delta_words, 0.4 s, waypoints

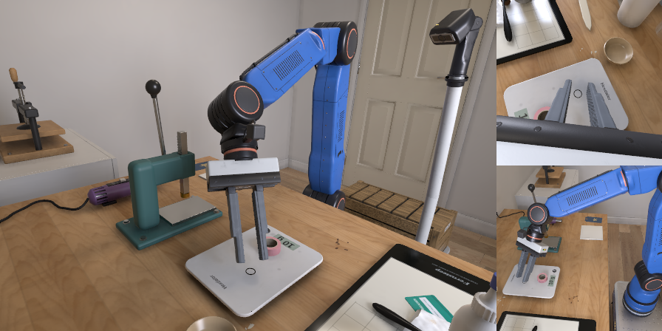R 14 324 437, 14 82 -56, -97 0 -24, 29. Camera 380, 1 34 94, 100 -3 0

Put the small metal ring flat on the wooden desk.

R down 24 near 2 tipaway 0 close 1
